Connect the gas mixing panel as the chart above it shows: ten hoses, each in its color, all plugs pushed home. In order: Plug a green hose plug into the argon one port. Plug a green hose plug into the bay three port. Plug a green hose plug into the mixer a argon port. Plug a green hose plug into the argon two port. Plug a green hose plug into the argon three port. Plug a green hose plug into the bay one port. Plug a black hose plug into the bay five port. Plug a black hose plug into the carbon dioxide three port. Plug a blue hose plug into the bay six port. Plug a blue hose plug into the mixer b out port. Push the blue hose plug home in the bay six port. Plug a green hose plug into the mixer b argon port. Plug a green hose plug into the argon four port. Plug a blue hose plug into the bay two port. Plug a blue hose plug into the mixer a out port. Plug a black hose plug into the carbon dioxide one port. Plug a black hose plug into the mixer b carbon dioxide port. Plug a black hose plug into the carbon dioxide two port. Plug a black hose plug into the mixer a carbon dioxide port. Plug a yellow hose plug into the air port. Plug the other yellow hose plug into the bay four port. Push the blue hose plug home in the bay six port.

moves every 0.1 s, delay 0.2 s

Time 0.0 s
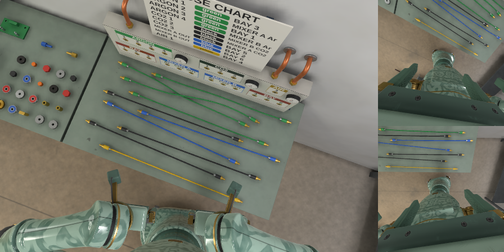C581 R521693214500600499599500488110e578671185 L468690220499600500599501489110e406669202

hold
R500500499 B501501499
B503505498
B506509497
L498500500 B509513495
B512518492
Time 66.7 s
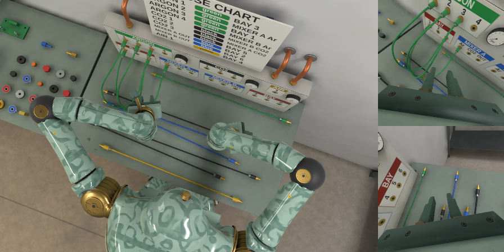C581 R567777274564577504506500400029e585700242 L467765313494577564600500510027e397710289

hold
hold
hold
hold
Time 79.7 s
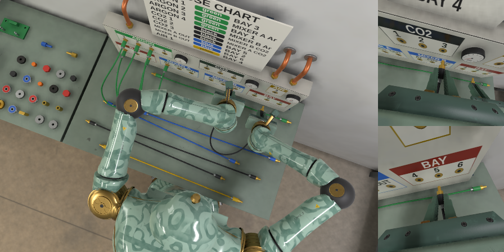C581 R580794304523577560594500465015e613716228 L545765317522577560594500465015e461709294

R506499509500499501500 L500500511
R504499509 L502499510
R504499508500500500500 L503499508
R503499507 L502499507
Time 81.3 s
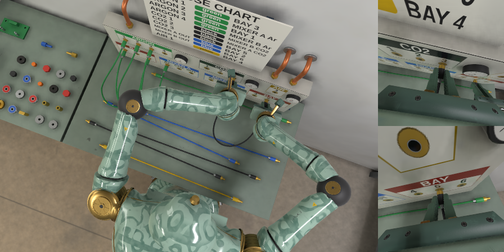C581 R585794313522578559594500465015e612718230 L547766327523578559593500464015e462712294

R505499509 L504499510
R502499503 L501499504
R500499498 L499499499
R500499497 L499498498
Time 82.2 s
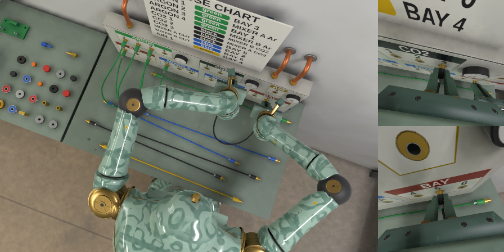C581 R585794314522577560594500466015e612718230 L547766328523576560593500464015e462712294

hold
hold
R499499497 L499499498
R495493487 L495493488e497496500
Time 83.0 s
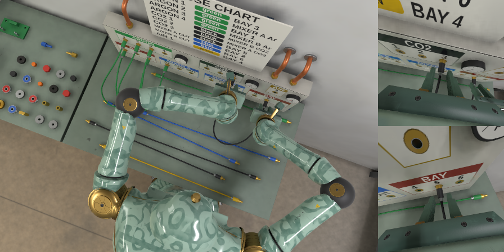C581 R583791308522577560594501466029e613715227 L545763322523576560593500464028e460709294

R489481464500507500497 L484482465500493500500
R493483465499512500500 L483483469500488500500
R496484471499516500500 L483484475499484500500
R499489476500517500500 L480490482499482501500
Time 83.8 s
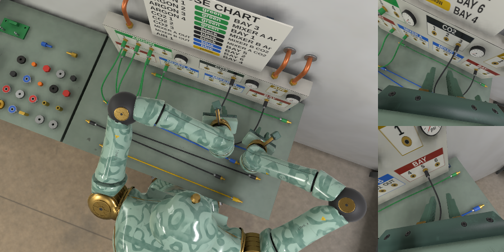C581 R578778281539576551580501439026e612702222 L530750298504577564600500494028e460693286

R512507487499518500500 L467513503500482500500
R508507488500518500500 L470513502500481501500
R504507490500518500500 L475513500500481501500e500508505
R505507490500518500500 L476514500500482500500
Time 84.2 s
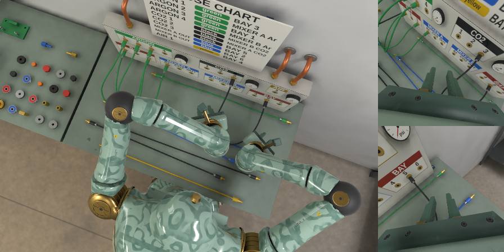C581 R582780275551577538559500420026e609702225 L517756300487577563598499522028e457693287

R506507489500518500500 L474514501500482500500
R506507488499518500500 L472513501499482501500
R507507489500518500500 L472513500500482500500
R507507488500519500500 L473513501500481500500
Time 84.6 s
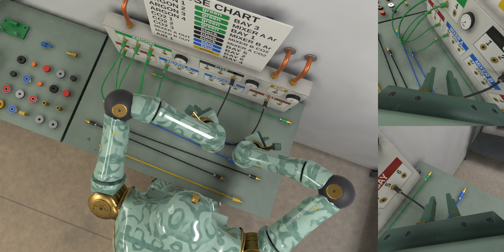C581 R584784271560577523535500406026e606704230 L506762300469576557588499548028e456696289

R507507488500518499500 L473513501500482500500
R506507488500518500500 L473513500500482500500
R506507488500518500500 L473514500500482501500
R506507488500518500500 L473514500500482501500
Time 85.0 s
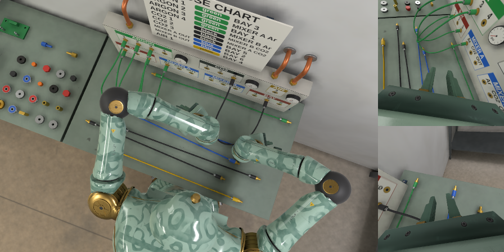C581 R587787266564577505507500400026e605707232 L494768301455577546571500571028e451700292

R506508488500518500500 L474513500500482500500
R506509488500517500500 L476512499500483500500e482514507
R506513489500514500500 L479510499500485500500e484514506
R506522493500509500500 L487506499500491500500
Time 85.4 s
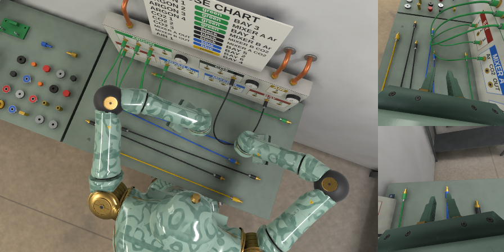C581 R590791261563577487480500402026e607711233 L482774301444577532549500587028e445705295

R506528495 L494502500500496500500
R504521497500501500500
R501511499 L500500499
hold
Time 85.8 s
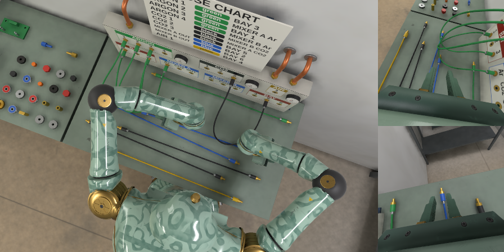C581 R593800257560577478465500406026e609719234 L475777301440577523535500594028e440709297

hold
hold
R505512498
R510523496500501500500
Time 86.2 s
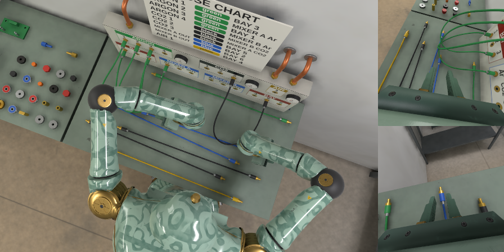C581 R593803257560577478465500406026e609721234 L475777301440577522535500594028e440709297

R508524497e505520498
R503519499
R501512500
R500507500
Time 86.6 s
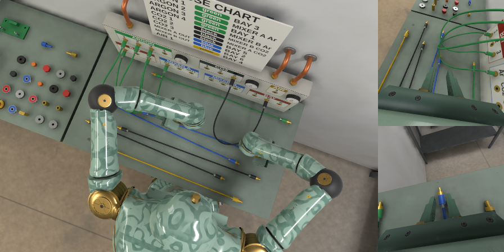C581 R596810256560577477464500407026e610727234 L476777301440577522535500594028e440709297

hold
R500506499500500501475
hold
hold
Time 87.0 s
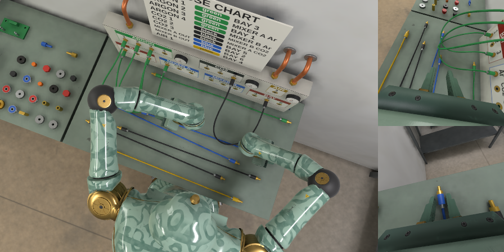C581 R596813256561576477464500407026e610729234 L475777301440577523535500594028e440709297

R501506500
hold
hold
R502491500
R503476500 L501501501
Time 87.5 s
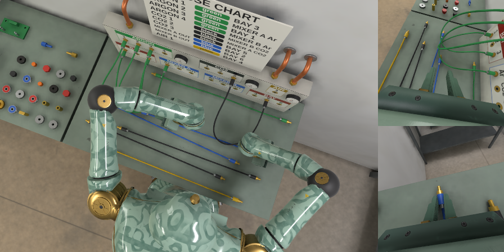C581 R596813256561576477464500407015e610729234 L475777301440577523535500594028e440709297

R508462499 L501502499
R514457497 L501505498
R519455496 L502508498
R521456497 L502510499
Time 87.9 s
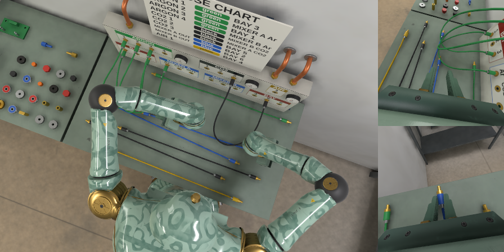C581 R599801256560577477464500407015e612722231 L476778301440577522535500594028e441709297

R519459497499500499500 L502512499
R516464497 L502516499
R512475497500500499500 L501524499
R507485499 L500531499
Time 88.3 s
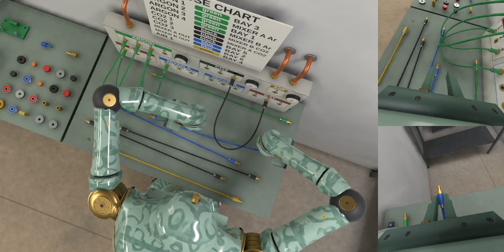C581 R607783255560577477465500406015e615708220 L477783301440577522535500594028e442713298

R503493500 L500536500
L500536500
R500499499 L500525499e504522502
L500512499500500500500e501512501
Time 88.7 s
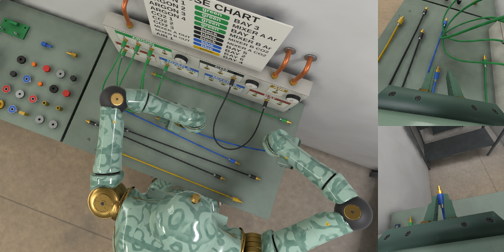C581 R610777254560577477465500406015e616703215 L477798301440577522535500594028e445722300

Le498505501
hold
hold
hold
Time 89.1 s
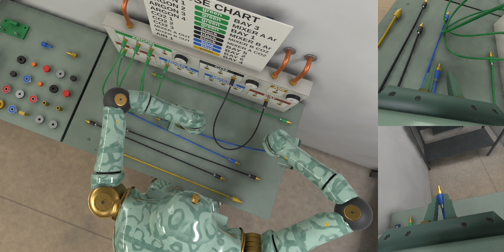C581 R610777254560577477465500406015e616703215 L477803300440577522534500594028e446728300

hold
L497512498500501500500
L495523497500502500500
L496523498
L499517499
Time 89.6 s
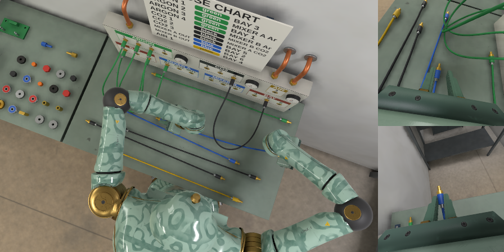C581 R610777254560577477465500406015e616703215 L477805300440577523535500594028e445730300

L500511499
L500506500
L500503500
hold
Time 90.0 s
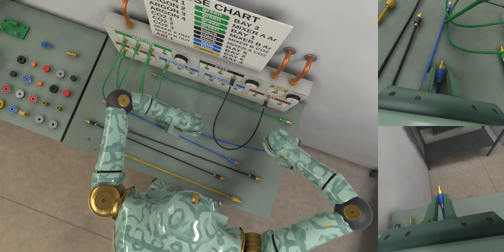C581 R610777254560577477465500406015e616703215 L476813300440577523536500593028e446735301

L500500499500500500472
hold
hold
hold
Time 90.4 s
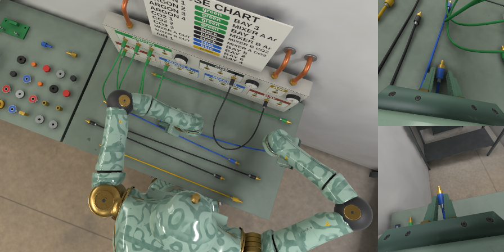C581 R610777254560577477465500406015e616703215 L476814300440577523536500593016e446736300

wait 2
R499507498 L500486498
R500513493 L500472494
R504514479500499500500 L498467487
R507512467500497500500 L496467482500501500500
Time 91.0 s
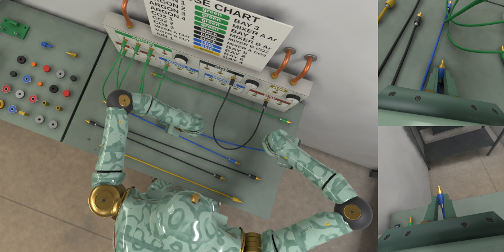C581 R610778254560577477465500407015e616703216 L476812300440577523536500593014e446734301

R506505474500493500500 L499467486500506501500
R505498488500488500500e508501481 L505469494500511501500
R504493500500485500500 L510472501500515500500e505476495
R503490507500483500500 L513472504500517500500e503477495
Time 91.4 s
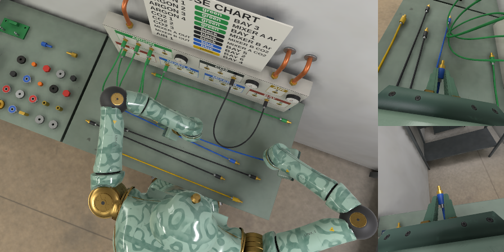C581 R612783244561577481470500405015e621706208 L475797294441577526540500591014e444723300

R502489509500482500500 L515473504500518501500
R501488510500481500500 L517474504500519501500
R500488511501481500500 L521476503500518502500
R498488512501482501500e505501482 L524478502499518503500
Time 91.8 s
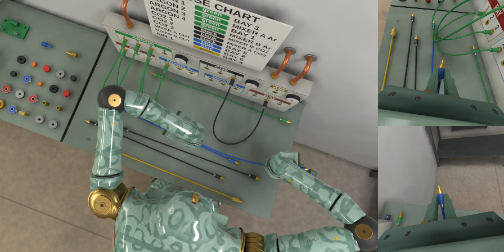C581 R614780246564577497495500400015e623704201 L481785295449577540562500579014e446712297

R496487513502482501500e508508480 L529480501499518504500
R495486513502482501500e509512480 L532482499499518504500
R495485513503482501500e509514479 L535483498499518505500
R493485513503482502500e508515479 L536484497499518506500
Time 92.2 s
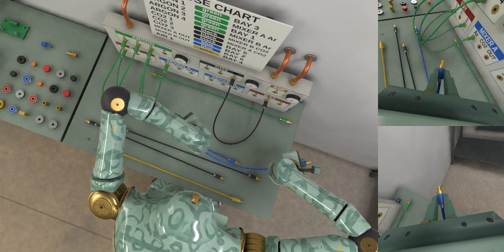C581 R613775251561577516523502403015e625704193 L491775296459575552581504558014e453703293

R493486514503482502500e507515480 L537485497499518506500
R493486514503482502500e505514482 L537485497499518506500
R493485514503482502500 L538485497499517506500
R492484513503482502500 L538485497499517505500
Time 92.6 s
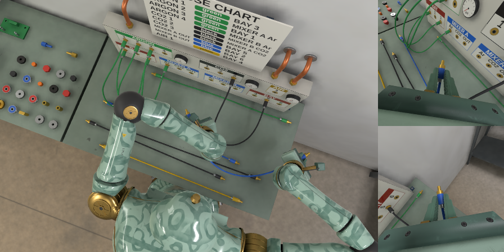C581 R610768257552578535549506413015e628710185 L507768295468573561593513534014e464697287

R492485513503483502500e503513487 L537486497498518505500
R492485513502483502500e504515488 L537485497499518506500
R492485513502482502500e502509488 L537485497499518506500
R492485512503482502500 L538485496499518505500
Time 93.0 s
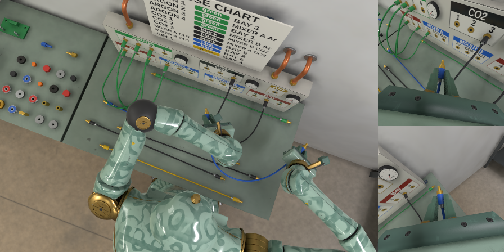C581 R607762264538577551570511430015e630715178 L524762293478571566597523508014e473693281

R492487512503483502500 L537487496499517505500
R492491512503484502500 L535492498499516506500
R494502513502487503500 L530504501500513507500e519511493
R497515514502491504500 L524517505501510507500
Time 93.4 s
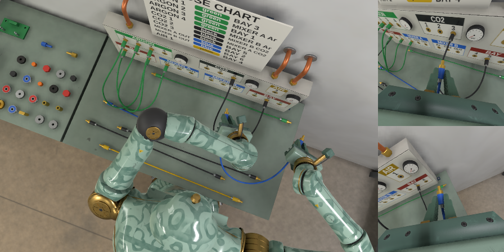C581 R604756269521576561586515451015e630718174 L541756292489571570593532482015e481692274

R498529516502495504500 L517532510502506507500
R499538516502498503500 L511543513502502506500
R496542518502499503500 L504545517502500505500
R492541520501500503500 L498542520502500504500
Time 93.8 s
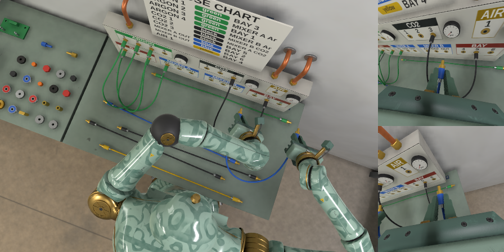C581 R602762276508575566591521465015e631721175 L552763294492569572585542469015e490699272

R487539523 L493538522501500503500
R485537524500500501500e497503538 L490535523501500502500
R484533525501500501500e495505538 L490531524
R485528525e493506537 L493527523500500501500
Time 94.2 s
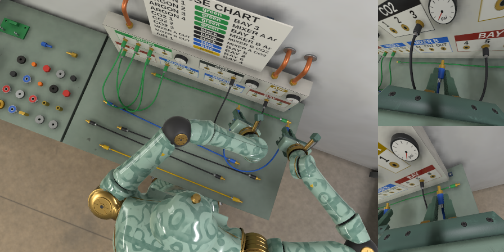C581 R599780285505574567591525466015e631724187 L553781302487567573582549470015e495711273

R489519522 L497519519
R494512518 L501513515
R498505511 L502506510
R500502504 L501501504
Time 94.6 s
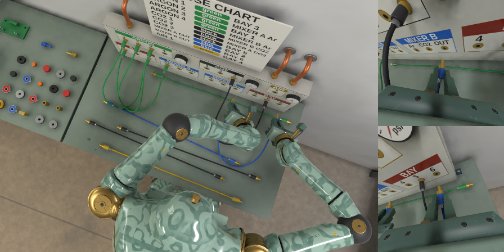C581 R594792296504574567591526466015e628726202 L550793312486566574581550470015e494720277

R500499501 L500499501
hold
R500499500
hold
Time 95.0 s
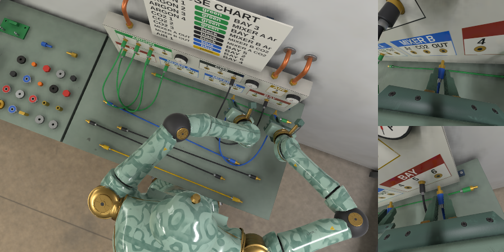C581 R593793299504574567590526466015e627727206 L551795315486566574581550470015e495722277

hold
hold
R503500504 L499499504500501500500e497503504
R506500508 L499499509
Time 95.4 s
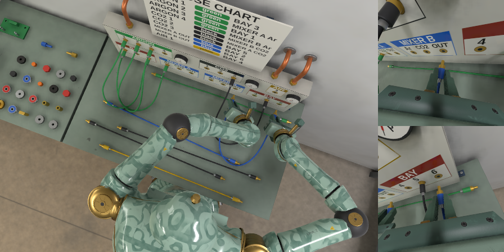C581 R594793300504574567590526466015e627726206 L551795315486566574581550470015e494722278

R506500510 L500499511500501500500
R504500509 L502499510
R503499508 L503499508
R503499507 L503499507
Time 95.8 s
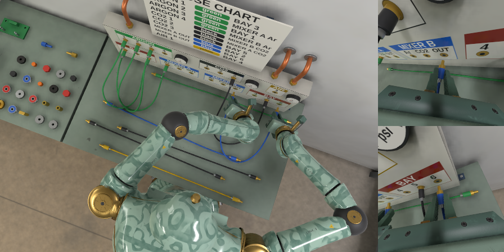C581 R596794303504574567590526466015e627727207 L551794319487566574581550469015e493723279

R502500506 L502500507
R502500506 L502500506
R502499506 L502499506
R503500506 L502499506
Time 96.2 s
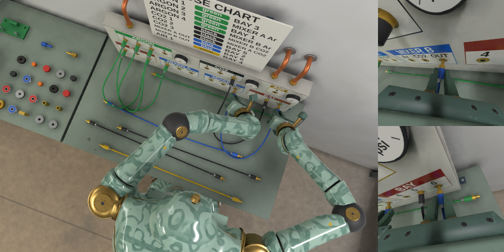C581 R597794306504574567590526466015e626727209 L552795322487566574581550469015e494725279

hold
hold
hold
hold
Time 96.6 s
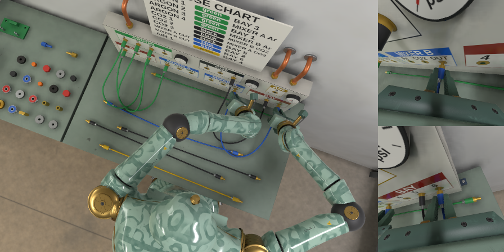C581 R597794308504574567591526466015e625726211 L553794323487567573581550469015e494726278

hold
R503500506 L502500508
R504500510 L504500512
R505500512 L504500513
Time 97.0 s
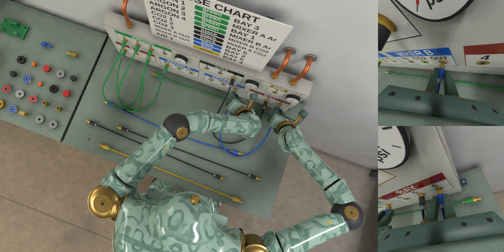C581 R598794308504574567591526466015e625727211 L553794323487567573581550469015e494726278

R507500515 L505500515
R507500515 L505500515
R505500510 L503500510
R503500504 L501500505502502499500
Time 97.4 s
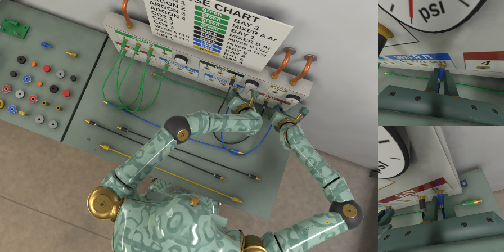C581 R598794309503575566590526466015e624726213 L554794325486568572581550469015e495728278

R500499498 L499500499
R500499497 L499499498
L499499498
hold
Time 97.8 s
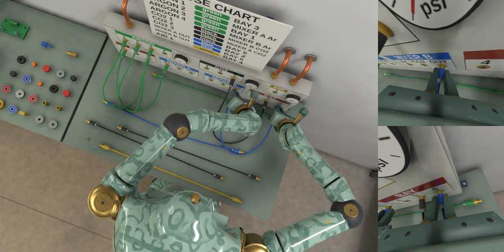C581 R598794309504574567590526466015e625726212 L554794325488566574581550468015e494726278

hold
hold
R500499498
L499499498
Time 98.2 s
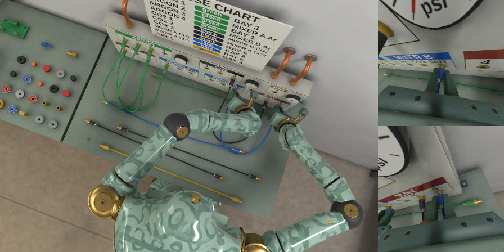C581 R598794309504574567591526466015e625727212 L554794325488566574581550468015e494726279

hold
hold
hold
hold
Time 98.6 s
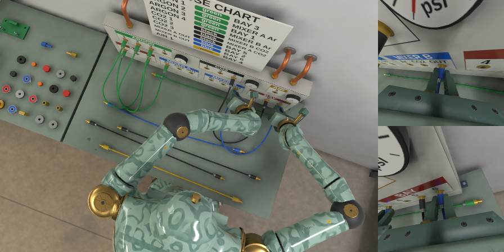C581 R598794309504574567591526466015e625727211 L554795325488566574581550468015e494726279

hold
hold
hold
hold
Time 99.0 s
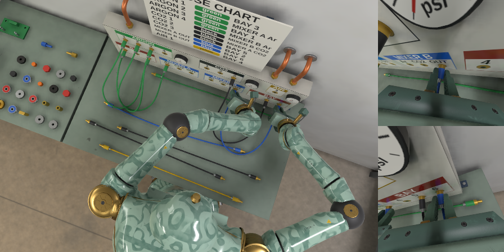C581 R598794309504574567591526466015e625727211 L554795325488566574581550468014e494726279

hold
hold
hold
hold
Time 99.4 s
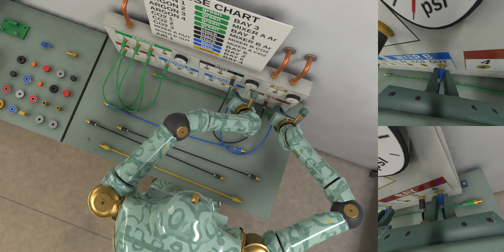C581 R598794309504574567591526466015e625727211 L554795325488566574581550468014e494726279

R500499498500500500514 L499499498500500500513
hold
hold
hold
hold
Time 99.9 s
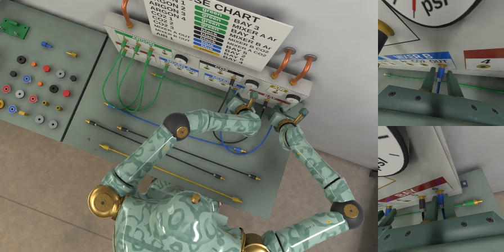C581 R598794309504574567591526467015e625727211 L553795325488566574581550468027e494726279

hold
R499499498
R497495490 L499496490
R495489478 L498490477
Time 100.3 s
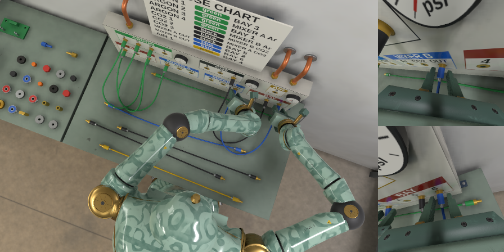C581 R598794309504574567590526466029e625727211 L553794325488566574581550468027e494726279

R496485467 L496485467
R498484462 L494485463
R501481462499501500500 L494485464500498499500e500482495
R503476463499502499500 L495483465499497498500e501483494
